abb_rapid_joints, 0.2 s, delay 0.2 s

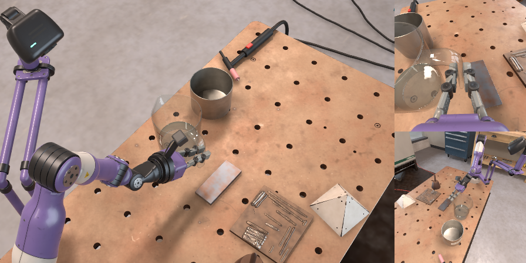R joints -54 30 125 24 -36 26, 330 302 93, 76 49 -43, 53 -85 -3, 9. Camera 263 -277 1001, 6 58 -82, 99 -12 -1
MoveAbsJ [-54.0,30.4,124.7,24.0,-35.7,25.9], vmax, fine, tool0;
g_MoveTo 8.8;

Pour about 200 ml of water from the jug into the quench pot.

MoveAbsJ [-53.4,24.3,125.3,21.7,-31.3,23.2], vmax, fine, tool0;
g_MoveTo 0.0;
